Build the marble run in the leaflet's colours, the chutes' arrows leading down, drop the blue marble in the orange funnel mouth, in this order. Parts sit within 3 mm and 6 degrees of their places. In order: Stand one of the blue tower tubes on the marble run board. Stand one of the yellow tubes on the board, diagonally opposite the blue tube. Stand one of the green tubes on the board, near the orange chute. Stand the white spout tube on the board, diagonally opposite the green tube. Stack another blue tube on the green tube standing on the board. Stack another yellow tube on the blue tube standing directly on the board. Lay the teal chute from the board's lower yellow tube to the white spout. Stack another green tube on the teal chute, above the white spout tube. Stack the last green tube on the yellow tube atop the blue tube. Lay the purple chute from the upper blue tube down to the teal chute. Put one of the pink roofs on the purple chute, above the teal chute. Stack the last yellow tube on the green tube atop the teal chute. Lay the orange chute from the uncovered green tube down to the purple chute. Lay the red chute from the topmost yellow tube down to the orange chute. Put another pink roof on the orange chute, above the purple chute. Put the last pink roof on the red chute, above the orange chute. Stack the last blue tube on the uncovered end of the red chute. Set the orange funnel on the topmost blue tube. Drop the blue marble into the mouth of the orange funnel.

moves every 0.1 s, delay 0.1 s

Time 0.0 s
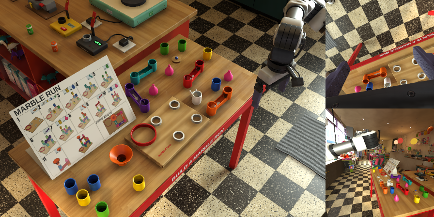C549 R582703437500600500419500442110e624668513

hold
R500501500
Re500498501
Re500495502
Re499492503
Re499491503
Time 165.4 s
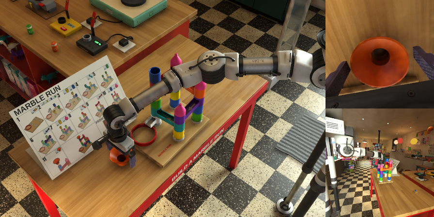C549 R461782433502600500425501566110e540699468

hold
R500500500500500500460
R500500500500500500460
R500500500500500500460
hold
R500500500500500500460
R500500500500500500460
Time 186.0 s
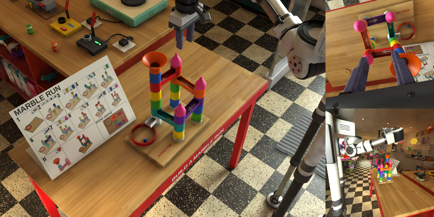C549 R517681477500600500434500425040e576654536

hold
hold
hold
hold
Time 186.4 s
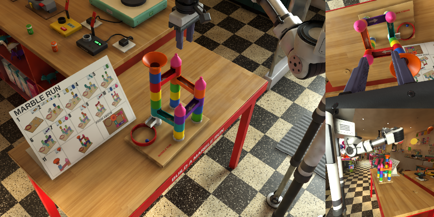C549 R517681477500600500434500425040e576654536

hold
hold
hold
hold
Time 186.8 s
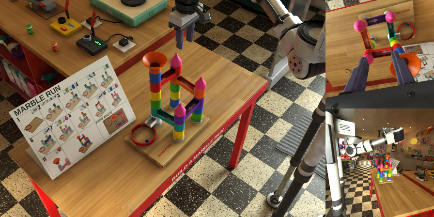C549 R517681477500600500434500425040e576654536

hold
hold
hold
hold
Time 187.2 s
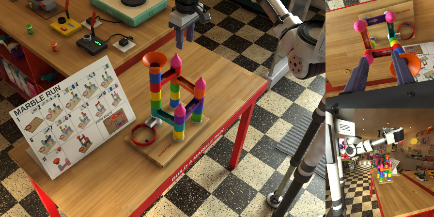C549 R517681477500600500434500425040e576654536

done
